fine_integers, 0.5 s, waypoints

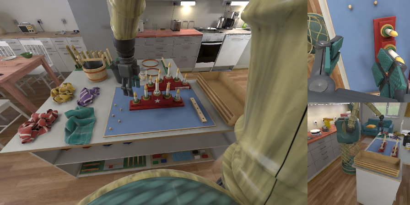R 607 -83 252, 1 -1 -100, 78 -62 1, 70. Base. Head -20 43. Camera 127 -28 593, 69 -25 -68, -34 -94 0
60713,-8308,25236,28191,13637,93,6971,0,0,0,-3508,7505

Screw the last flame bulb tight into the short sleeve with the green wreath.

57981,-7611,26761,28112,13883,-8,6972,-15,5,-3,-3499,7504
